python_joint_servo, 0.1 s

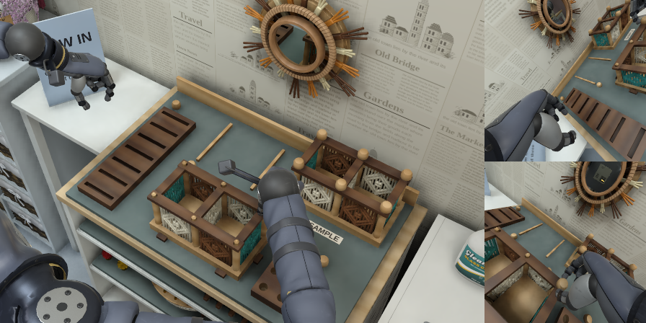R joints 78 56 -84 108 71 -52 39, 550 -171 948, -9 18 -98, 93 36 -2, 11, tips 15 28 124, 16 63 125, 7 45 62, -10 42 56, -22 41 51. L joints 97 75 -94 129 68 -63 45, 468 258 1017, 0 0 -100, -97 26 0, 21, tips 15 -22 125, 15 -72 126, 6 -43 74, -10 -40 66, -21 -39 60. Torso joints 692. Base. Camera -23 -618 1931, 48 43 -76, 68 -74 1
right.servo_j([1.360, 0.976, -1.470, 1.879, 1.231, -0.912, 0.675])
right.gripper.move(0.011)
right.move_thumb(0.015, 0.028, 0.124)
right.move_index(0.016, 0.063, 0.125)
right.move_middle(0.007, 0.045, 0.062)
right.move_ring(-0.010, 0.042, 0.056)
right.move_little(-0.022, 0.041, 0.051)
left.servo_j([1.697, 1.313, -1.638, 2.257, 1.191, -1.103, 0.780])
left.gripper.move(0.021)
left.move_thumb(0.015, -0.022, 0.125)
left.move_index(0.015, -0.072, 0.126)
left.move_middle(0.006, -0.043, 0.074)
left.move_ring(-0.010, -0.040, 0.066)
left.move_little(-0.021, -0.039, 0.060)
torso.move(0.692)
base.move(0.000, 0.000, 0.000)

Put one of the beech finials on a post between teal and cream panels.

right.servo_j([1.360, 0.976, -1.470, 1.879, 1.233, -0.912, 0.675])
right.gripper.move(0.015)
right.move_thumb(0.015, 0.025, 0.124)
right.move_index(0.016, 0.066, 0.125)
right.move_ring(-0.010, 0.042, 0.057)
right.move_little(-0.021, 0.041, 0.051)
left.move_thumb(0.015, -0.021, 0.125)
left.move_middle(0.006, -0.044, 0.074)
